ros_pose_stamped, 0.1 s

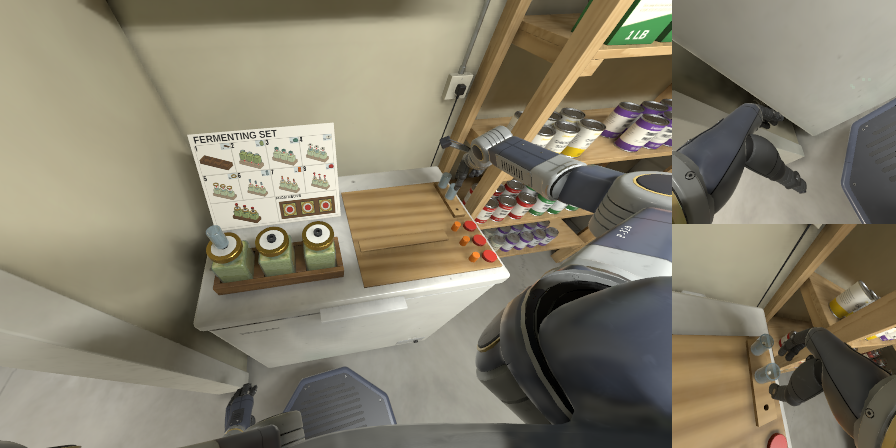R 588 -569 951, 0 0 -100, 74 -67 0, 47, tips 15 16 124, 24 78 126, 7 78 125, -10 40 66, -22 39 60. L 171 236 521, 0 0 -100, -100 1 0, 96, tips 15 12 123, 21 -106 124, 4 -106 125, -13 -107 122, -28 -104 102. Base. Head -14 52. Camera 106 -21 1483, 60 -15 -79, -25 -97 0
right_pose: {position: {x: 0.5882, y: -0.5692, z: 0.9509}, orientation: {x: 0.915, y: 0.404, z: -0.001, w: 0.001}}
right_gripper: {position: 0.0468}
right_thumb: {thumb_x: 0.0150, thumb_y: 0.0159, thumb_z: 0.1243}
right_index: {index_x: 0.0242, index_y: 0.0778, index_z: 0.1255}
right_middle: {middle_x: 0.0065, middle_y: 0.0775, middle_z: 0.1255}
right_ring: {ring_x: -0.0096, ring_y: 0.0400, ring_z: 0.0659}
right_little: {little_x: -0.0217, little_y: 0.0390, little_z: 0.0595}
left_pose: {position: {x: 0.1713, y: 0.2360, z: 0.5209}, orientation: {x: -0.705, y: 0.710, z: 0.000, w: 0.002}}
left_gripper: {position: 0.0960}
left_thumb: {thumb_x: 0.0151, thumb_y: 0.0120, thumb_z: 0.1231}
left_index: {index_x: 0.0211, index_y: -0.1057, index_z: 0.1242}
left_middle: {middle_x: 0.0040, middle_y: -0.1062, middle_z: 0.1253}
left_ring: {ring_x: -0.0125, ring_y: -0.1069, ring_z: 0.1215}
left_little: {little_x: -0.0281, little_y: -0.1044, little_z: 0.1022}
base: {forward: 0.0000, left: 0.0000, turn_left: 0.000}
head: {pan: -0.250, tilt: 0.901}

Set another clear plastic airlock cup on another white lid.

right_pose: {position: {x: 0.5888, y: -0.5680, z: 0.9367}, orientation: {x: 0.915, y: 0.403, z: -0.001, w: 0.002}}
right_gripper: {position: 0.0474}
right_thumb: {thumb_x: 0.0151, thumb_y: 0.0153, thumb_z: 0.1243}
right_index: {index_x: 0.0242, index_y: 0.0780, index_z: 0.1256}
right_middle: {middle_x: 0.0065, middle_y: 0.0776, middle_z: 0.1255}
right_ring: {ring_x: -0.0098, ring_y: 0.0401, ring_z: 0.0651}
right_little: {little_x: -0.0215, little_y: 0.0391, little_z: 0.0596}
left_pose: {position: {x: 0.1712, y: 0.2361, z: 0.5209}, orientation: {x: -0.705, y: 0.710, z: 0.000, w: 0.001}}
head: {pan: -0.248, tilt: 0.900}
